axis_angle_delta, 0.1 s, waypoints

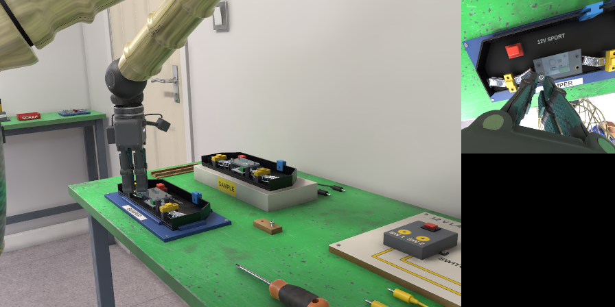R 465 107 60, 0 1 -100, -50 -87 -1, 13. Camera 107 -867 350, 52 83 -22, 84 -54 -4

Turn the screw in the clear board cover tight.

position: -0.2 -1.5 0.0; rotation: -0.01 -0.01 1.00 45.3
